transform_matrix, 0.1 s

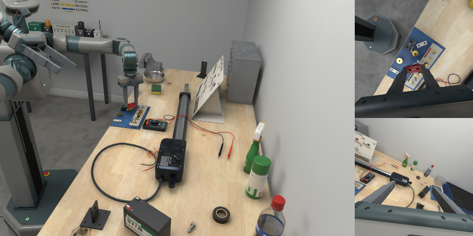R 360 -492 1360, 83 -24 -50, -12 -96 27, 128. L 564 -54 985, -1 0 -100, 90 44 -1, 48. Base. Camera 620 -1434 1721, 13 85 -51, 99 -12 6
right matrix: 0.543 -0.118 0.832 0.360 0.165 -0.956 -0.244 -0.492 0.824 0.269 -0.499 1.360; gripper: 0.128
left matrix: -0.443 0.896 -0.007 0.564 0.896 0.443 -0.003 -0.054 0.000 -0.008 -1.000 0.985; gripper: 0.048
base: 0.000 0.000 0.000

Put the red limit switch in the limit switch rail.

right matrix: 0.542 -0.119 0.832 0.360 0.165 -0.956 -0.244 -0.492 0.824 0.270 -0.498 1.360
left matrix: 0.003 1.000 -0.008 0.575 1.000 -0.003 -0.003 -0.043 -0.003 -0.008 -1.000 0.985; gripper: 0.040
